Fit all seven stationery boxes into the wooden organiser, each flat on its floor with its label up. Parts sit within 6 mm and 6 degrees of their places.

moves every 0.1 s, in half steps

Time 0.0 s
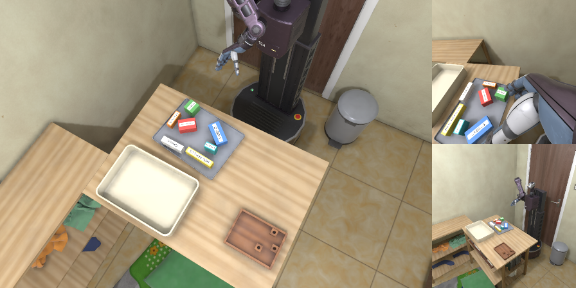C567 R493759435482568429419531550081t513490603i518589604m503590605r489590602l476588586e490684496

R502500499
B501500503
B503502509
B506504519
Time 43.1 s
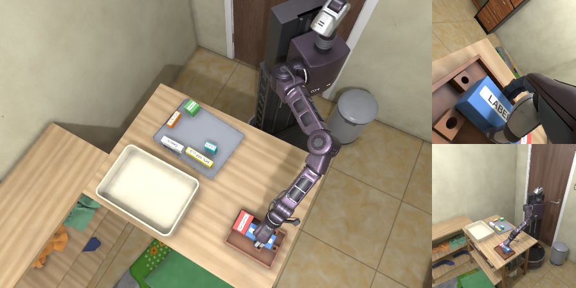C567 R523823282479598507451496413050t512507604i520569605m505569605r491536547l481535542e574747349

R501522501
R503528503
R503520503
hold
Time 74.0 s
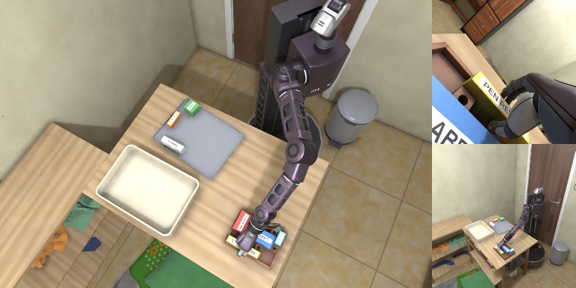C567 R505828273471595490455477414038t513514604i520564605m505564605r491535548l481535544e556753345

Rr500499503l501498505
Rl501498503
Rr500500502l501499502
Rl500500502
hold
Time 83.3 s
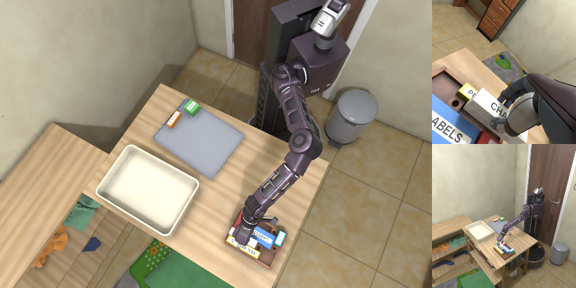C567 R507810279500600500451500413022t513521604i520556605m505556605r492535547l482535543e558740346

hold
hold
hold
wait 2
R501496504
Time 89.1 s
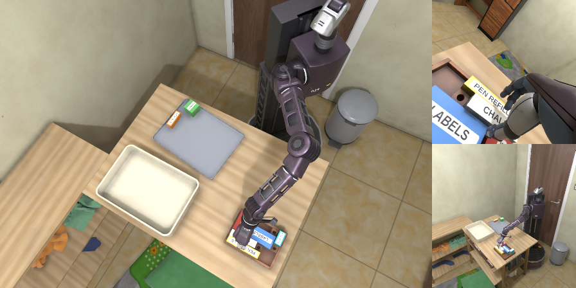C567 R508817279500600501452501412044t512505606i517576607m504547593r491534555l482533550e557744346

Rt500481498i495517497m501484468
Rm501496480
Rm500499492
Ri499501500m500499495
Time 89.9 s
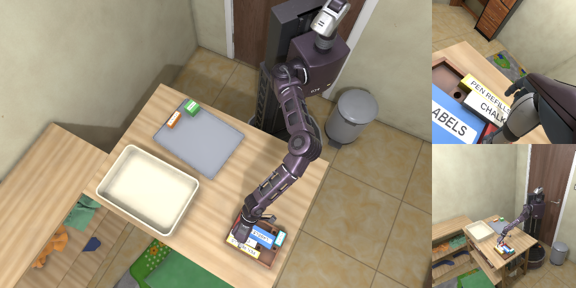C567 R506817281500600498450498414048t513497604i512579604m505536562r491534555l482533550e557742346

R463494577480524505500t500512487i500489487
R454494591477528508500t500511490i500496494
R449490597474530508500t500505494i501497498
R446490599474532508500t500502497i501497499
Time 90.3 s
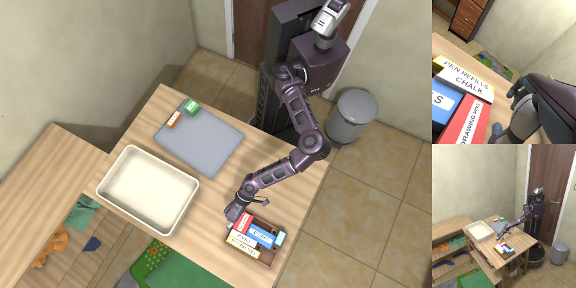C567 R496816299493598482434482427029t513511591i513568592m505536562r491534555l482533550e566743347

R443488602477534508500t500502499i500499500
R443490602480534508500t501506499i500498499l500500499e518544502
R443492605483534505500t500502500i500499500e504536499
R441496606487534504500t500502499i500497499e486524494
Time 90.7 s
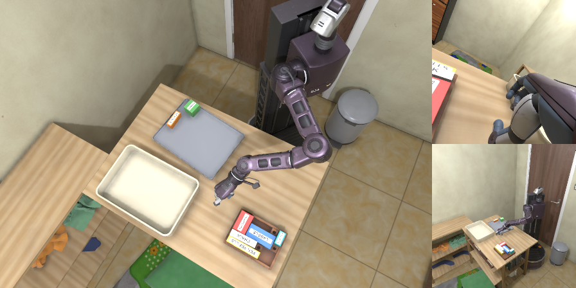C567 R486814316485595473422471444024t513514590i513566591m505536562r491534555l482533550e570752348

R441496606494534500500t500499500i500499500
R441500604500534497500
R443500605501536496500
R443500602500536497500i500501500e448498489
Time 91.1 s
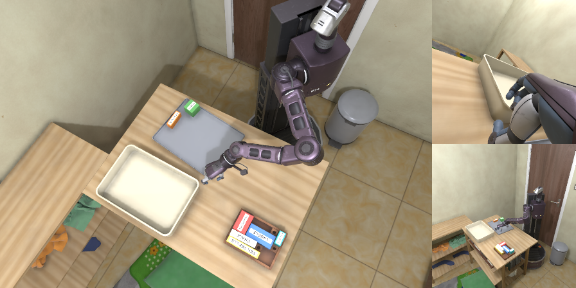C567 R473814338479595476410471467024t513514590i513565591m505536562r491534555l482533550e563754346

R444498604501534499500e441498490
R444500604501534499500e432502493
R443498605501534499500e428500494
R441500604501536499500
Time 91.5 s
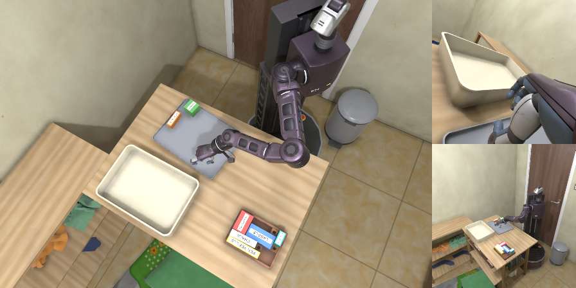C567 R462814359475595481405473488025t513514590i513566591m505536562r491534555l482533550e551754344

R443498602500536500500
R444500601500534497500
R444500604501534496500
R443502602503534492500e403484518
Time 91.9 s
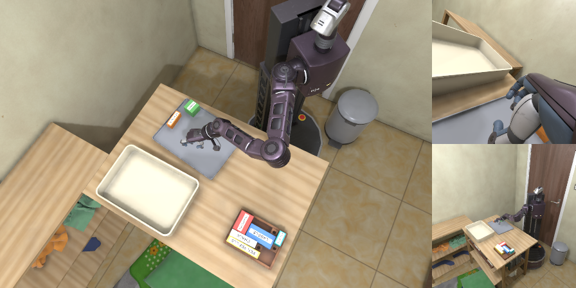C567 R450814379474596488404475511025t513514590i513566591m505536562r491534555l482533550e535755345

R441504604504534487500e393472528
R441506604506534483500e389460537
R441506601505534482500
R443506599505534479500
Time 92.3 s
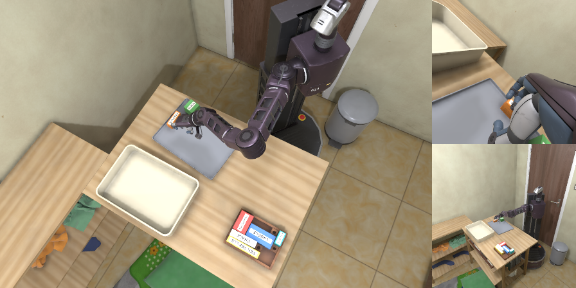C567 R439816398483598496406485532025t513514590i513566591m505536562r491534555l482533550e514748352

R444506598503534477500
R447514592503532477500
R455524583503526480500
R466536560503518486500
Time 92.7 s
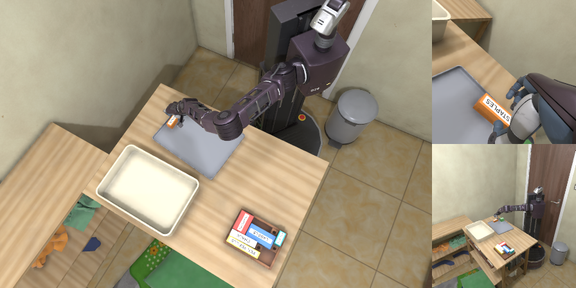C567 R429819416498600500413498550025t513514590i513566591m505536562r491534555l482533550e495741366

R482544534502512490500
R494538511
R501520501
hold
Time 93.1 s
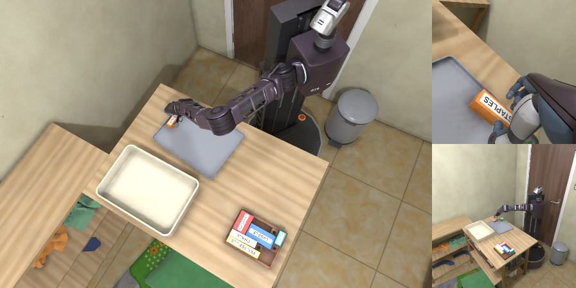C567 R427826419501600500415501553025t513514590i513566591m505536562r491534555l482533550e489743372

hold
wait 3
R504500499
hold
R504500499
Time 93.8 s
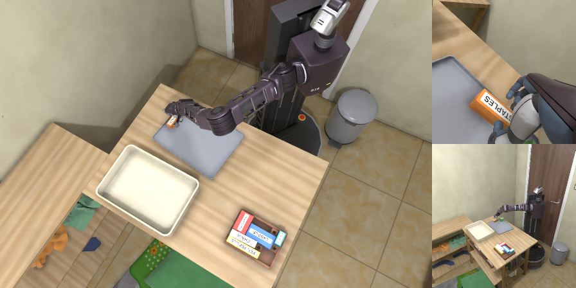C567 R427826419501600500415501553025t513514590i513566591m505536562r491534555l482533550e489743372

hold
hold
R497508503500498503500
R494516506
R494522506
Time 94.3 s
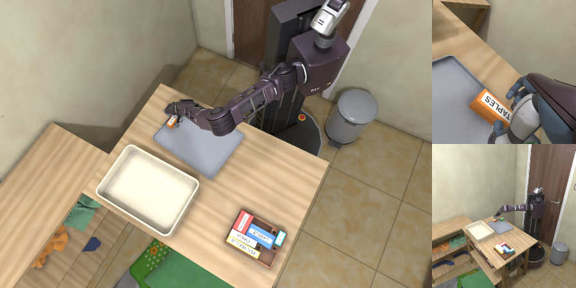C567 R427827419500600500415500552025t513514590i513566591m505536562r491534555l482533550e488745372

R497518503500498500500
R503512500
hold
hold
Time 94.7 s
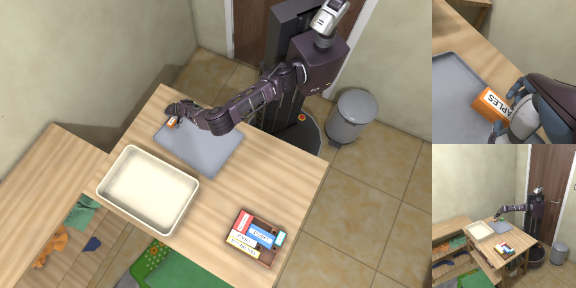C567 R426830419500600500414500552025t513514590i513566591m505536562r491534555l482533550e487747373

hold
hold
Rt500504500i500495500
hold
Ri500495500
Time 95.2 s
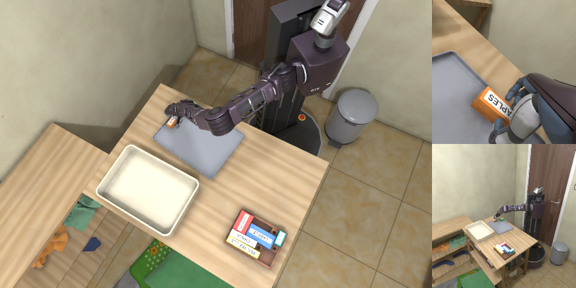C567 R426830419500600500414500552020t513517590i514561591m505536562r491534555l482533550e487746373

Rt500502500i500495500
Ri500495500
Rt501502500i501495500
Rt501503500i500501500
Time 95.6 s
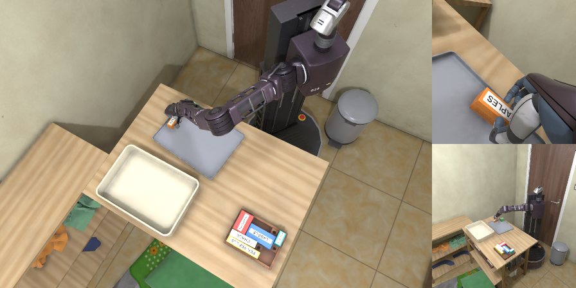C567 R426830419500600500414500552015t514519590i514557591m505536562r491534555l482533550e487746373

Rt501504500
Rt500499500i500499500
Rt500502499i501494499m500500499
Rt500505498i501491497m500500497r500500497l500500498
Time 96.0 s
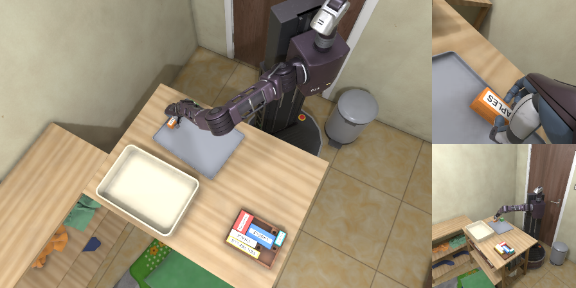C567 R426830419500600500414500552014t514520590i514556591m505536562r491534555l482533550e487746373

Rt500508498i501491497l501500498
R503486500m500500497l501500498
R503462500t501509497i502491496m500500497r500500498l501501498
R504434496i502491496r500500498
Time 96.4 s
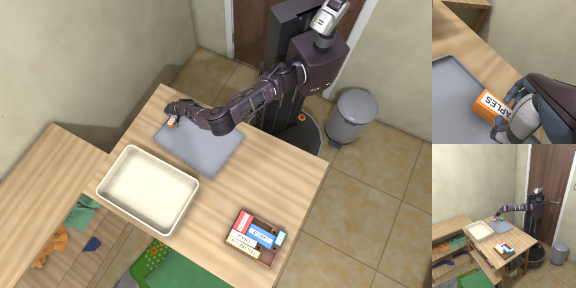C567 R426826419500600500414500551013t514521591i515555592m505536557r492534552l483533547e488745373

R512410489500496500500t501510496m500500497r500500498l500500498
R527412468500488500500
R551438437499478501500m500500497r500500498l500500498
R568472415497470500500
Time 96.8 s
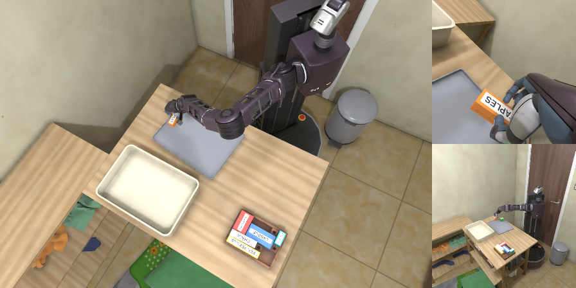C567 R431812413499600499411500545012t514521591i515555592m505536555r492534550l482533545e497737366

R577490404497466500500
R578496402499464499500m500501499r500501498l500501499
R578498402499464499500e586490456
R578498402499464499500e587490463
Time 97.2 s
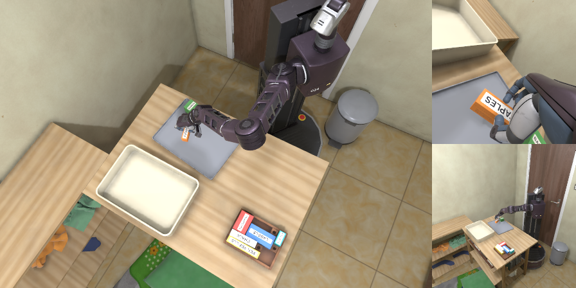C567 R447811392500600498402500520013t514521591i515555592m505537553r492535548l482534543e513735355

R578498402496464499500e588492468
R578498402496464499500e591490471
R577498404497464497500
R577498404499464499500
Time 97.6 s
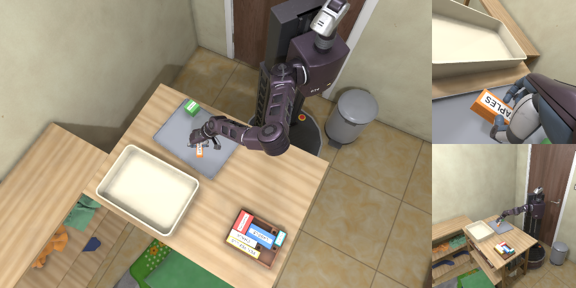C567 R462811373502600497400501496013t514521591i515555592m505537553r492535547l482534543e531733349

R577496404499464499500
R577498404497464497500
R577496404497464497500e578486503
R575496405497464497500e571484507
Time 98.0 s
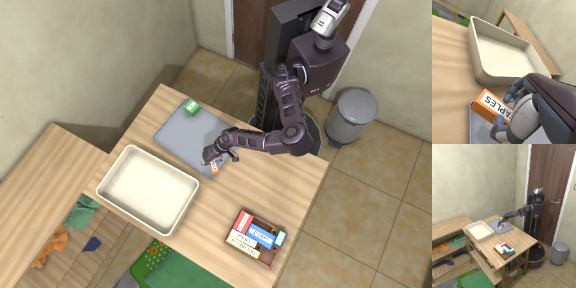C567 R477811354503600496404502472013t514521591i515555592m505537553r492535547l482534543e549732348

R578496405496464499500e568486510
R578498405497464497500e562488513
R580498404497464497500e555488514
R577496404499464499500e545488515
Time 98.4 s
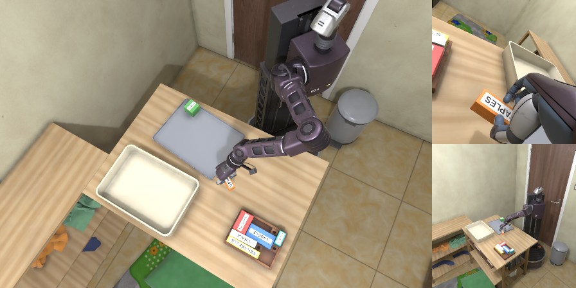C567 R492811335506600496414503450013t514521591i515555592m505537553r492535547l482534543e562729350

R577496404499464499500e538488513
R578496405497464497500e531490512
R580496404497464497500e524490510
R581496405497464497500
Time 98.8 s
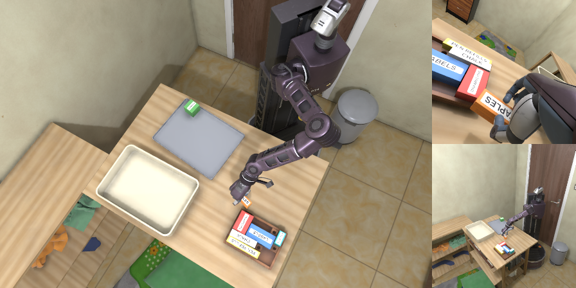C567 R507811316508600497428504430013t514521591i515555592m505537553r492535547l482534543e569727353

R580496407500464497500
R575498411500466497500
R569500416497468497500
R555510433497474497500e492516491
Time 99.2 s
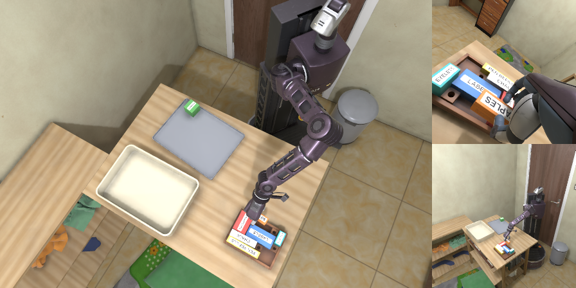C567 R522811298510599499446504416013t514521591i515555592m505537553r492535547l482534543e571727353

R539524454499482499500
R522526476499490499500
R509516492
hold
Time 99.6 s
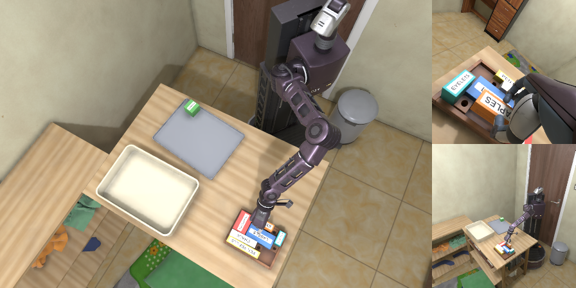C567 R525815293511599499451505413013t514521591i515555592m505537553r492535547l482534543e570731352

hold
hold
hold
R501498504
R500498506
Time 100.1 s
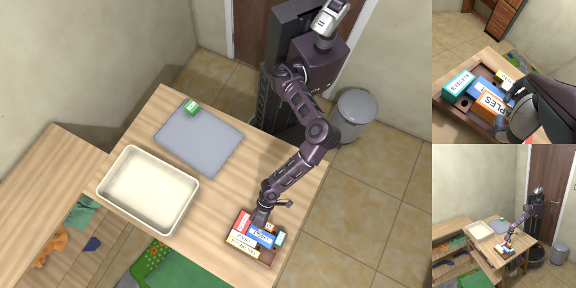C567 R525815294511599499451504413013t514521591i515555592m505537553r492535547l482534543e570731352

R500496506
R499496504
hold
hold
R500500503500500497500
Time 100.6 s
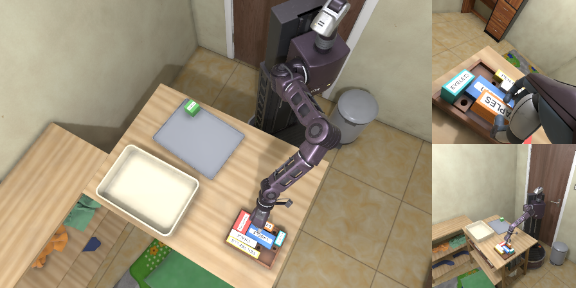C567 R525815294511599499451504413013t514521591i515555592m505537553r492535547l482534543e570731352

R500500503499500493500
R500502503496500490500
R500502503495500491500
R501504504497500494500
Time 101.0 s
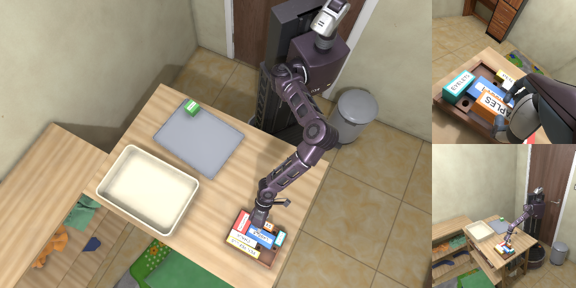C567 R525816294516599497452505413013t514521591i515555592m505537553r492535547l482534543e568731351

R501506504
hold
hold
hold
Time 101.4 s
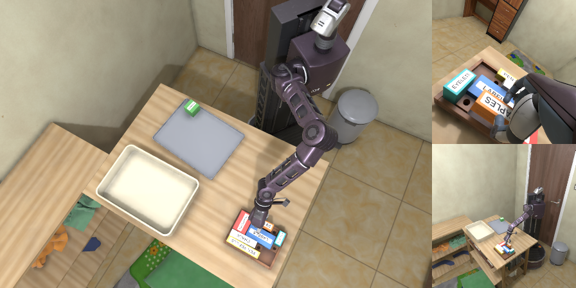C567 R525817294517598497452506413013t514521591i515555592m505537553r492535547l482534543e568732351

R501498501499498499500
R500498500497498497500
R499502501
R500508503
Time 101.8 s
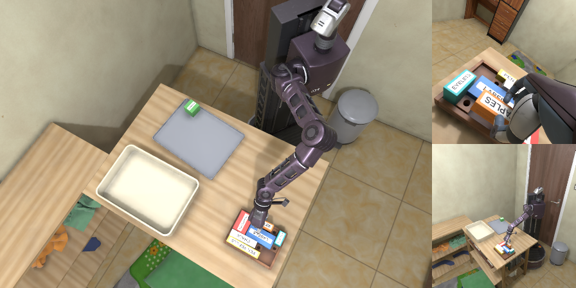C567 R525817294519598496452506412013t514521591i515555592m505537553r492535547l482534543e567733350

R501510504
R501508504
R500508503
R500510503t502510495i501491497m500501500r500501499l500501499
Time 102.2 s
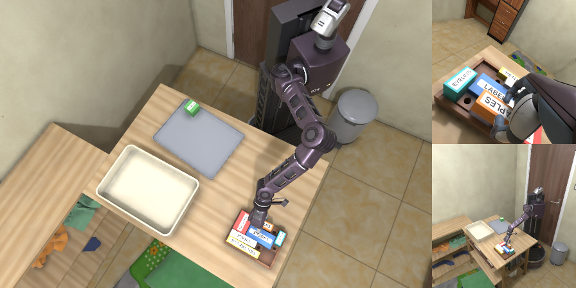C567 R525819294518598496453506412013t514521591i515555592m505537553r492535547l482534543e567735350

R499514501
R499516501
R499514501
R501510501
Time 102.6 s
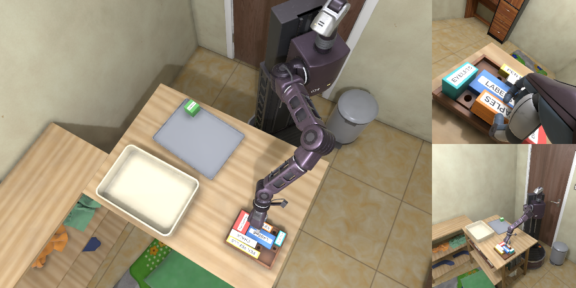C567 R525823294519598496453506412013t516522590i515556593m505538553r492535547l481535542e567738349

R501506501
R500504500t500508497i501490495r500501500
R500504500
R500508500
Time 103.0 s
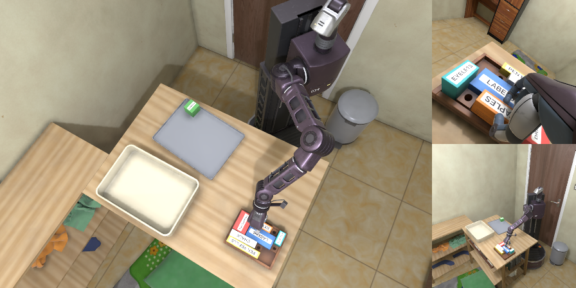C567 R525824293519598496453506412013t516522591i514556593m505538553r492536547l481535542e567739348

R501512501
R501516504
hold
R503512506
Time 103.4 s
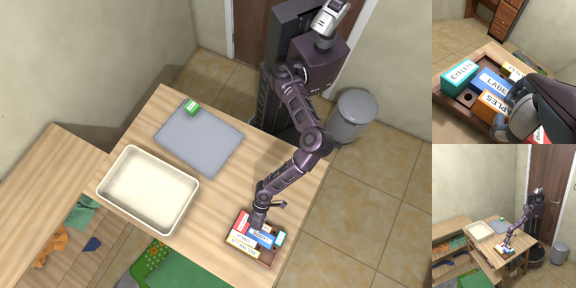C567 R525825293519598496452505412013t516522590i514557592m505538553r492536547l482535542e567740348

hold
hold
R501488504t499507498e493484501
R503466503e493462507
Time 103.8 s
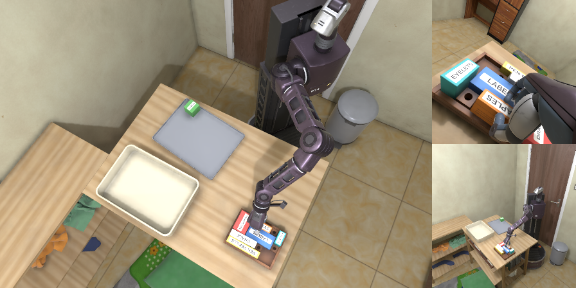C567 R525825293519598496453505412013t516522590i514557592m505538553r492536547l482535542e567740348

R501450501
R501448504
R501466504
hold
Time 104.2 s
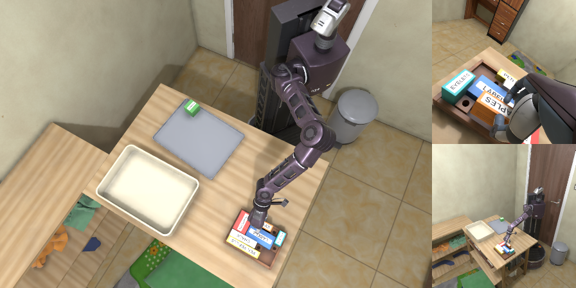C567 R525817293519598496452505412013t515522591i514556592m505538553r492536547l482535542e566732350

R501496501
hold
hold
R503496506490500501500i502489495
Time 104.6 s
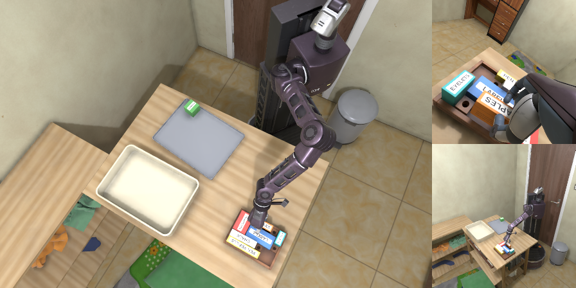C567 R525817293519598496452506412013t515522591i514556592m505538553r492536547l482535542e566732350

R504494507483500503500
R504496507479502504500
R504496507479502504500
R504500507482502504500e524524502
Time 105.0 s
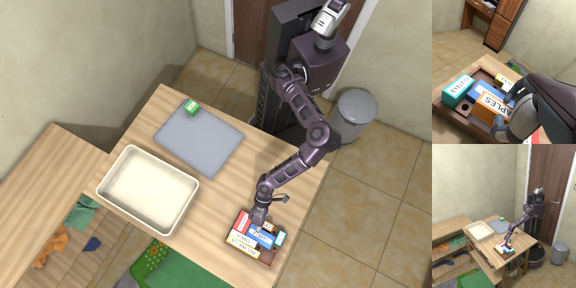C567 R525816294517597484452494413013t515521591i514556592m505538553r492536547l482535542e572736351

R501500507486500503500e516516502
R501500504491500503500
R500498503
hold
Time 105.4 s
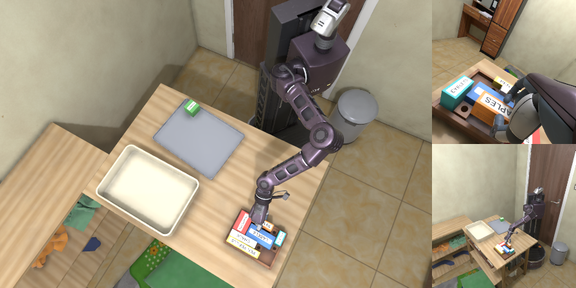C567 R525817294515596478452487413013t515521591i514556592m505538553r492536547l482535542e575739351

hold
R501504501501500499500
R501508501500500497500
R500510503500500497500
